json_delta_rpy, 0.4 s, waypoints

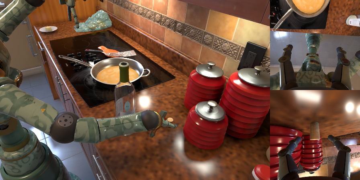R 571 -382 34, 74 24 -63, -31 95 0, 53, tips 0 -33 97, 0 31 97. L 359 -11 357, 0 0 -100, 0 -100 0, 83, tips 0 50 96, 0 -49 97. Camera 176 -777 586, 42 69 -59, 86 -51 1

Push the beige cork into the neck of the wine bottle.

{"right": {"position": {"x": 11.0, "y": 2.5, "z": -8.7}, "grip": 0.45, "thumb": {"thumb_x": 0.0, "thumb_y": 7.2, "thumb_z": 0.0}, "index": {"index_x": 0.0, "index_y": -10.1, "index_z": -0.5}}, "left": {"position": {"x": -0.1, "y": 0.0, "z": -0.1}, "rotation": {"roll": -0.1, "pitch": -0.1, "yaw": 0.0}}}
